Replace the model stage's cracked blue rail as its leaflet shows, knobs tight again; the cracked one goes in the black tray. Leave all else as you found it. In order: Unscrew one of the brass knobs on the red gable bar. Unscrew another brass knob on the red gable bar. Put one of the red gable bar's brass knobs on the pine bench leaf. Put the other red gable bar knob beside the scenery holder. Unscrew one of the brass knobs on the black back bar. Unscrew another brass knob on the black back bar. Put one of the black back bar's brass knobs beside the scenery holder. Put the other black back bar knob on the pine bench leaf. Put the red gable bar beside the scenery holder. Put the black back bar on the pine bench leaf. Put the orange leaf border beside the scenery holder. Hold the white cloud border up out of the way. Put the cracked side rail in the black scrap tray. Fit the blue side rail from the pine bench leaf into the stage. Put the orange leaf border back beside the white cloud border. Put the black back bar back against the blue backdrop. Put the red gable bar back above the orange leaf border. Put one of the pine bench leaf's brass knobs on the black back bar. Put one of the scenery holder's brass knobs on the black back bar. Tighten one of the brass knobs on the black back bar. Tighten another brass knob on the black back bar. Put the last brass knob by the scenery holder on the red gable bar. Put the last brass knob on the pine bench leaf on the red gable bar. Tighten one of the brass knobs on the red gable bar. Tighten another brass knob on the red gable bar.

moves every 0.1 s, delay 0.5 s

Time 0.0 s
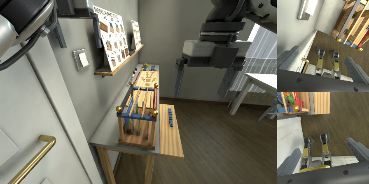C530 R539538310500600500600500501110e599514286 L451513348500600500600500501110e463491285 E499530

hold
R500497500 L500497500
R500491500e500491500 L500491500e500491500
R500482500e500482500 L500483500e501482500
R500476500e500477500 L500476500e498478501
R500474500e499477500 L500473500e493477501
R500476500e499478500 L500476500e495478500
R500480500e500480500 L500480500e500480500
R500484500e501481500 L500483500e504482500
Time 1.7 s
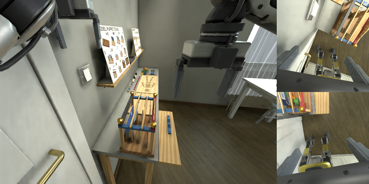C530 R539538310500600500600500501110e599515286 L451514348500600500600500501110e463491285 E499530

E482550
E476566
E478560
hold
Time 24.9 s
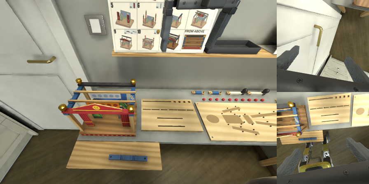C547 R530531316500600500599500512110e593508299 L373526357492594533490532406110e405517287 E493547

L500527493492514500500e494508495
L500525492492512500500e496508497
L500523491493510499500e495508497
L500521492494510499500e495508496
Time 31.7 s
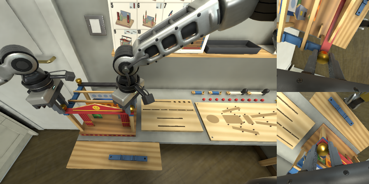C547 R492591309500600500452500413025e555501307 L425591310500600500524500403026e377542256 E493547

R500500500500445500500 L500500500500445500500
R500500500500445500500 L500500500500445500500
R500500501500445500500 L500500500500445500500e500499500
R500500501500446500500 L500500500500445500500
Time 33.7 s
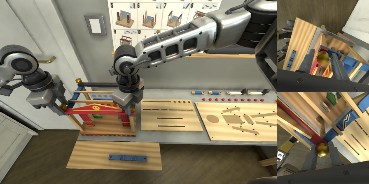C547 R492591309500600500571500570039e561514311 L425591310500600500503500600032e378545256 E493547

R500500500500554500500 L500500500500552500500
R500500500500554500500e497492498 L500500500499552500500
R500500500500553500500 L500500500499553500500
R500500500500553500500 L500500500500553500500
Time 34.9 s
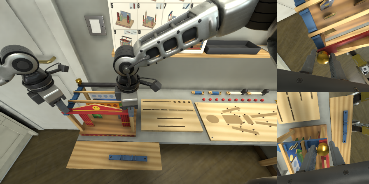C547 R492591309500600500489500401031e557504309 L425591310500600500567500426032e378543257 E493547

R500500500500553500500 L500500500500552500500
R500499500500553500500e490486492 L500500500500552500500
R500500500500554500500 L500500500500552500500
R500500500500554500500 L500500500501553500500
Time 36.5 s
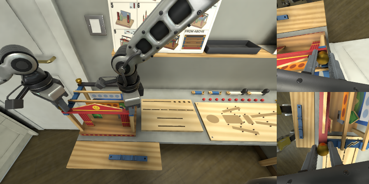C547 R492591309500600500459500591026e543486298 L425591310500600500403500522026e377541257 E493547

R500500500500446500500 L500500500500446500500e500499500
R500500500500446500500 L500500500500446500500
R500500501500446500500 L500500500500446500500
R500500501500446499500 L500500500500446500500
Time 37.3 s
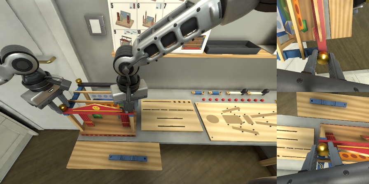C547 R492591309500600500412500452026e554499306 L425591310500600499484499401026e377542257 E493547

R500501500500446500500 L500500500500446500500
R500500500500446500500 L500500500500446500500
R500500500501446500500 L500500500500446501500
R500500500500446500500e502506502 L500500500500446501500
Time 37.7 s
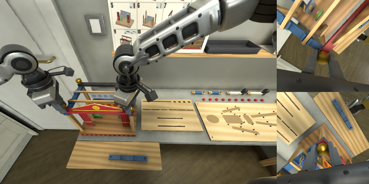C547 R492591309500600500475500403026e556503308 L425591310500600499562499421026e377542257 E493547

R500501500500446500500 L500500500500446500500
R500501500500447500500 L500500500500446500500
R500500500500447500500 L500500500500446501500
R500500500500446500500e502505501 L500500500500446501500
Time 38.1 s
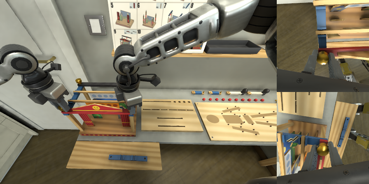C547 R492591309500600500554500416026e559508310 L425591310500600499600500491026e378543257 E493547

R500500500500446500500 L500500500500446500500e500499500
R500501500500446500500 L500500500500447500500
R500501500500446500500 L500500500500446500500
R500501500500446500500 L500500500500446500500
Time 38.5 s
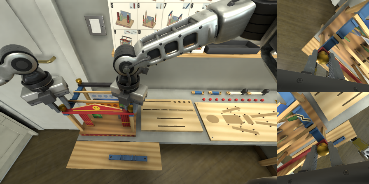C547 R492591309500600500598500481026e560511311 L425591310500600500574500567026e378544256 E493547

R500500500500450500500 L500500500500450500500
R500501500500469500500e501501500 L500500500500469500500
R500501500500489500500 L500500500500489500500
hold
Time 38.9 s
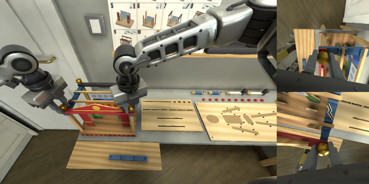C547 R492591309500600500581500559026e561514311 L425591310500600500502500600026e378545256 E493547

R500501501500500500500
hold
hold
R500501500500523500514 L500500500500523500514e499495500
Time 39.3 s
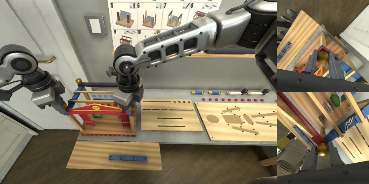C547 R492591309500600500544500590026e561515311 L425591310500600500455500589026e378546256 E493547

R500501500500546500506 L500500500500546500506
R500501500500554500500 L500500500500553500500
R500499500500554500500e498492498 L500500500500553500500
R500499500500554500500 L500500500500554500500
R500500500500554500500 L500500500500554500500
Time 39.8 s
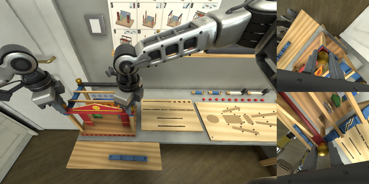C547 R492591309500600500555500583027e561514311 L425591310500600500468500595030e378545256 E493547

R500500500500554500500 L500500500500554500500
R500500500500554500500e496491498 L500500500500554500500e500495501
R500500500500554500500 L500500500500554500500
R500500500500554500500 L499499500500553500500
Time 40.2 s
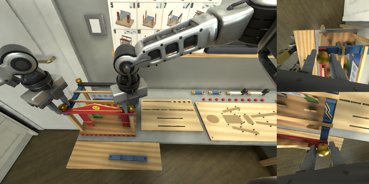C547 R492591309500600500599500517032e560512311 L425591310500600500547500588032e378544256 E493547

R500500500500554500500 L499500500500553500500
R500500500500553500500e496490497 L500500500500554500500
R500500500500553500500 L500500500500554500500
R500500500500554500500 L500500500500554500500
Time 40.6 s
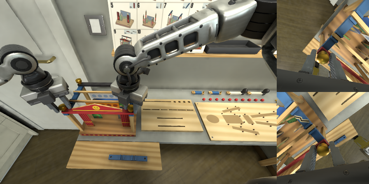C547 R492591309500600500579500439032e559509310 L425591310500600500597500526032e377543256 E493547

R500500500500554500500 L500500500500554500500
R500500500500554500500e494489495 L500500500500554500500e501496500
R500500500500554500500 L500500500500554500500
R500500500500554500500 L500500500500554500500
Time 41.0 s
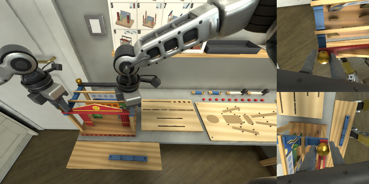C547 R492591309500600500510500401032e558505309 L425591310500600500585500447032e377543256 E493547

R500500500500554500500 L500500500500554500500
R500499500500553500500e491486493 L500500500501554500500
R500500500500553499500 L500500500501554500500
R500500499500554500500 L500500500500554500500
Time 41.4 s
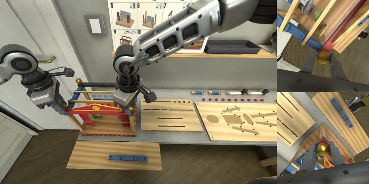C547 R492591309500600500434500425032e555501307 L425591310500600499519499402032e377542257 E493547

R500500500500554500500 L500500501500554500500e500496501
R500500500500554500500 L500500500500553500500
R500500500500554500500 L500500500500553500500
R500500500500553500500 L500500500500554500500
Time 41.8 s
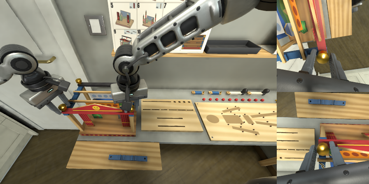C547 R492591309500600500400500497032e552495305 L425591310500600500441500419032e377542256 E493547

R500500500500553500500 L500500500500554500500
R500500500500546500487 L500500500500546500487
R500499500500509500500 L500500500500509500500
R500499500500468500500 L500500500500468500500e499498499
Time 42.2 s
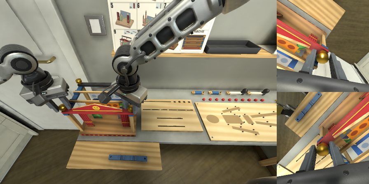C547 R492591309500600500430500571032e547490301 L425591310500600500401500487032e377541257 E493547

R500500500500449500500 L500500500500449500500
R500500500500446500500 L500500500500446500500
R500500500500446500504 L500500500500446500500
R500500500500446500500 L500500500500446500504
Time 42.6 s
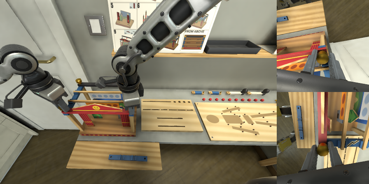C547 R492591309500600500475500597026e543486298 L425591311500600500408500539026e377541257 E493547

R500500500500446500500 L501500500500446500500
R500500500500446500500 L500500500500446500500e499499499
R500500500500446500500 L500500500500446500500
R500500500500447500500e506510505 L500500500500446500500
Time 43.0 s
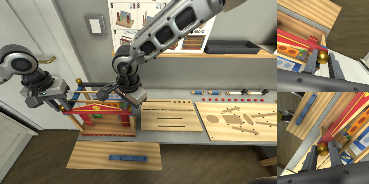C547 R492591309500600500413500550026e549492302 L425591310500600500408500462026e377541257 E493547

R500500501500447500500 L500500500500446500500
R500500501500446500500 L500500500500446500500
R500500500500446500500 L500500501500446500500
R500500500501446500500 L500500501500446501500
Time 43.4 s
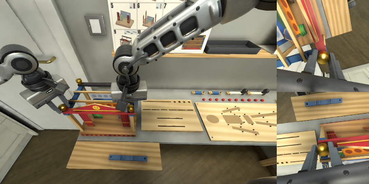C547 R492591309500600500404500471026e554498306 L425591310500600499465500406026e377541257 E493547

R500500500501446500500e504507502 L500500500500446501500
R500500501500446500500 L500500500500446500500e499499499
R500500501500446500500 L499500500500446500500
R500500500501446500500 L500500500500446501500
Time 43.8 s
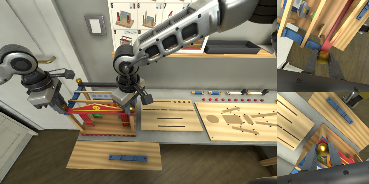C547 R492591309500600499456499410026e556503308 L425591310500600499544499410026e377543256 E493547

R500500500501446500500 L500500500500446501500
R500500500500446500500e504506502 L500500500500447501500
R500500500500446500500 L499500500500446500500
R500500500500446500500 L499500500500446500500
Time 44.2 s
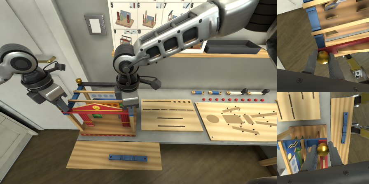C547 R492591309500600499535499406026e558507310 L425591310501600500596499471026e377543257 E493547

R500500500500446500500e503505501 L500500500500446501500e500499500
R500500500500446500500 L500500500500446501500
R500500500500446500500 L500500500500446500500
R500500500500447500500 L500500500500446500500
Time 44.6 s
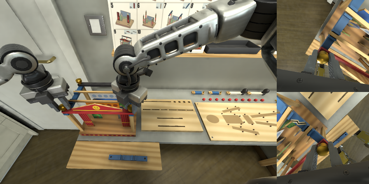C547 R492591309500600500593500462026e560511310 L425591310500600500586500550026e378544256 E493547

R500500500500447500500e502505501 L500500500500446500500
R500500500500450500500 L500500500500450500500
R500500500500468500500 L500500500500469500500
L500500500500489500500
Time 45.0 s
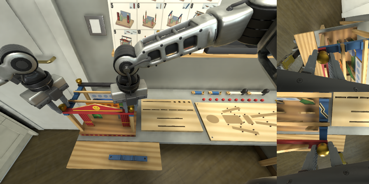C547 R492591309500600500591500542026e561514311 L425591310500600500522500597026e378544256 E493547

hold
hold
R500500500500523500515 L500500500500523500514
R500500500500545500506e498491498 L500500500500546500506
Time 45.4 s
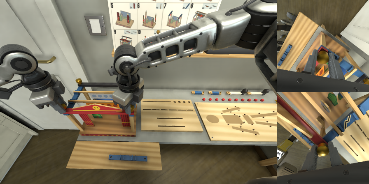C547 R492591309500600500545500589026e562516312 L425591310500600500457500590026e378546256 E493547

R500500500500553500500 L500500500500553500500e499496500
R500499500500554500500 L500500500500553500500
R500500500500554500500 L500500500500554500500
R500500500500554500500 L500500500500554500500
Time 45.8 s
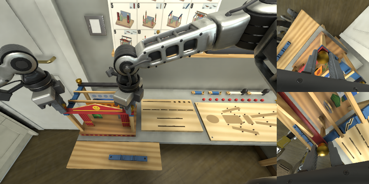C547 R492591309500600500556500583030e562516312 L425591310500600500468500595034e378546256 E493547

R500500500500554500500 L500500500500554500500
R500500500500554500500 L500500500500554500500
R500500500500553500500e496491498 L500500500500554500500e499495501
R500500500500553500500 L500500500500554500500
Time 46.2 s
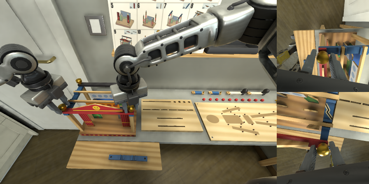C547 R492591309500600500599500516032e560512311 L425591310500600500547500588032e378544256 E493547

R500500500500554500500 L500500500500554500500
R500500500500554500500 L500500500500554500500
R500500500500554500500e497490497 L500500500500554500500
R500500500500554500500 L500500500500553500500
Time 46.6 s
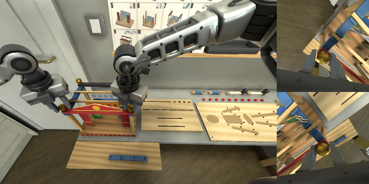C547 R492591309500600500579500439032e559509310 L425591310500600500597500526032e377543256 E493547

R500500500500554500500 L500500500500553500500
R500500500500554500500e494487495 L500500500500554500500
R500500500500554500500 L500500500500554500500
R500499500500554500500 L500500500500554500500e499495500
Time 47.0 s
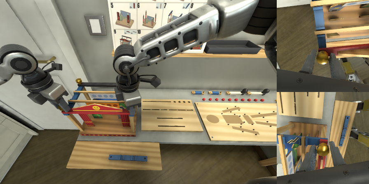C547 R492591309500600500510500400032e558506309 L425591310500600500585500447032e377543256 E493547

R500500500500553500500 L500500500500554500500
R500500500500553500500 L500499500500554500500
R500500500500554500500 L500500500500554500500
R500500500500554500500 L500500500500554500500
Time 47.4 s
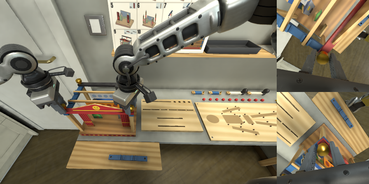C547 R492591309500600500434500425032e555501307 L425591310500600500520500402032e377542256 E493547

R500500500500554500500 L500500500500554500500
R500500500500554500500e487485490 L500500500500554500500
R500500500500554500500 L500500500500554499500
R500499499500553500500 L500500500500554499500e498496498
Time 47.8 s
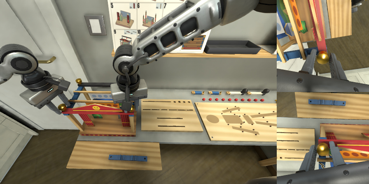C547 R492591309500600500400500497032e553496305 L425591310500600499442500419032e377541257 E493547

R500499500500553500500 L500500500501553500500
R500500500500546500487 L500500500501546500487
R500500500500509500500 L500500500500509500500
R500500500499468500500 L500500500499468500500
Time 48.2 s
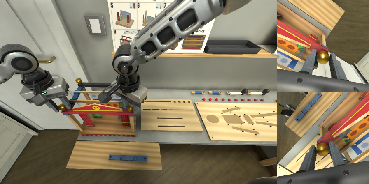C547 R492591309500600500423500564032e549492302 L425591310500600499403500477032e377541257 E493547

R500500500499449500500 L500500500500449500500
R500500500500446500500 L500500500500446500500
R500500500500446500504 L500500500500446500504e500500500
R500500500500446500500 L500500500500446500500
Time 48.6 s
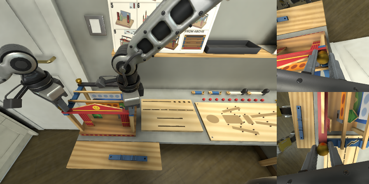C547 R492591309500600501475499597026e543486298 L425591310500600500408500539026e377540257 E493547

R500500500500446500500 L500500500500446500500
R500500500500446500500 L500500500500446500500
R500500500500446500500 L500500500500446500500e501499502
R500500500500447500500 L500500500500446500500
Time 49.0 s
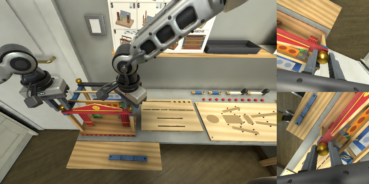C547 R492591309500600500413500550026e550492303 L425591310500600500408500462026e377541257 E493547

R500500500501447500500e505509504 L500500500500446500500
R500500501501446500500 L500500500500446500500
R500500500500446500500 L500500500500446500500
R500500500500446500500 L500500500500446500500
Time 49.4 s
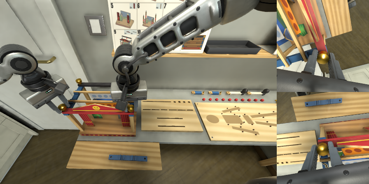C547 R492590309500600499404500471026e554498306 L425590310500600500465500406026e377541257 E493547

R500500500500446500500e504508503 L500500500500446500500
R500500500500446500500 L500500500500446500500
R500500500500446500500 L500500500500446500500
R500500501500446500500 L500500501500446500500e500500500
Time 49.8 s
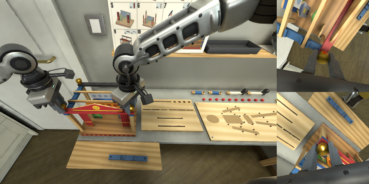C547 R492590309500600500456500410026e557503308 L425590310500600500544500410026e377542256 E493547

R500500501501446500500 L500500501500446500500
R500500501501446500500e502504501 L500500500500446500500
R500500500500446500500 L500500500500447500500
R500500500500446500500 L500500500500447500500
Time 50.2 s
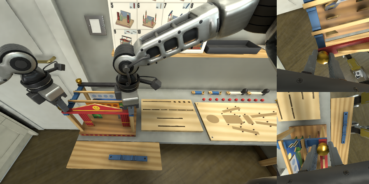C547 R492590309500600500526499403026e558506309 L425590310500600500592500462026e377543256 E493547

R500500500500446500500 L500500500500446500500
R500500500500446500500e502505501 L500500500500446500500e500499500
R500500500500446500500 L500500500500446500500
R500500500500446500500 L500500500500446500500
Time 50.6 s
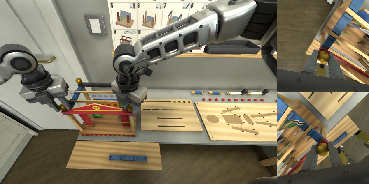C547 R492590309500600500593500462026e560510311 L425590310500600500587500550026e378544256 E493547

R500500500500447500500 L500500500500446500500
R500500500500450500500e502504501 L500500500500450500500
R500500500500469500500 L500500500500469500500
R500500500500489500500 L500500500500489500500
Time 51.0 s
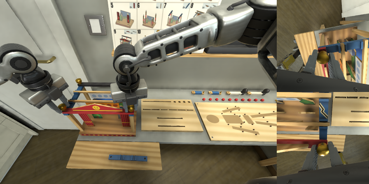C547 R492590309500600500591500542026e561513311 L425590310500600500523500597026e378544256 E493547

hold
hold
R500500500500523500514 L500500500500523500515
R500500500500546500506e498494499 L500500500500545500506
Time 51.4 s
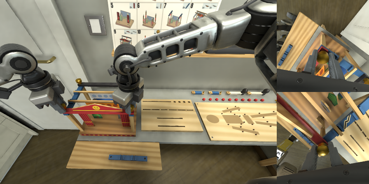C547 R492591309500600500545500589026e562516312 L425591310500600500457500590026e378545256 E493547

R500500500500553500500 L500500500500553500500
R500500500500553500500 L500500500500554500500
R500500500500554500500e497493498 L500500500500554500500
R500500500500554500500 L500500500500554500500e499496500
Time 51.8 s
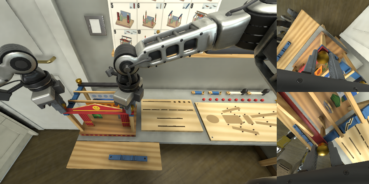C547 R492590309500600500548500588026e562516312 L425590310500600500460500591026e378545256 E493547

R500500500500554500500 L500500500500554500500
R500500500500554500500 L500500500500554500500
R500500500500554500500 L500500500500554500500
R500500500500554500500e496490497 L500500500500553500500
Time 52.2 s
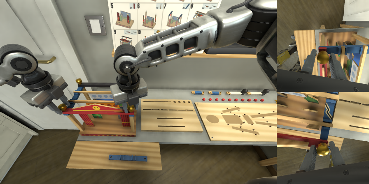C547 R492590309500600500599500517032e561513311 L425590310500600500547500588032e378545256 E493547

R500500500500554500500 L500500500500553500500
R500500500500554500500 L500500500500554500500e499495500
R500500500500554500500 L500500500500554500500
R500500500500553500500 L499499500500554500500
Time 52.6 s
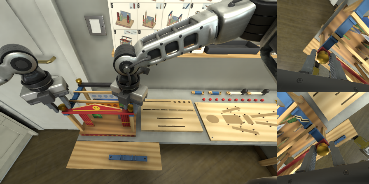C547 R492591309500600500579500439032e560510310 L425591310500600500597500526032e378544256 E493547

R500500500500553500500 L499500500500554500500
R500500500500554500500e495489496 L500500500500554500500
R500500500500554500500 L501500500500554500500
R500499500500554500500 L500500500500554500500
